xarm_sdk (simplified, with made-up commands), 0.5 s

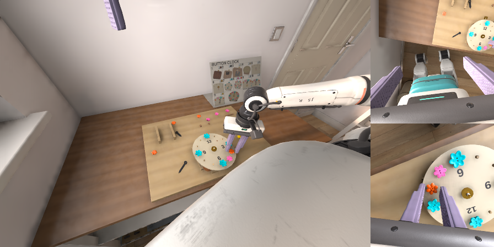R 262 -407 77, 0 0 -100, 74 67 0, 31. L 340 -30 531, 0 0 -100, 0 -100 0, 128. Base. Camera 136 -49 542, 57 -43 -70, -60 -80 0
right.set_servo_cartesian([262.2, -406.6, 76.8, -179.8, 0.0, 132.2])
right.set_gripper_position(204)
left.set_servo_cartesian([340.3, -29.6, 530.8, 180.0, 0.0, 0.0])
left.set_gripper_position(850)
base.move(0.0, 0.0, 0.0)

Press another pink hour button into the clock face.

right.set_servo_cartesian([344.2, -439.8, 94.3, -179.9, 0.0, 134.5])
right.set_gripper_position(231)
base.move(-0.2, 0.0, 0.0)
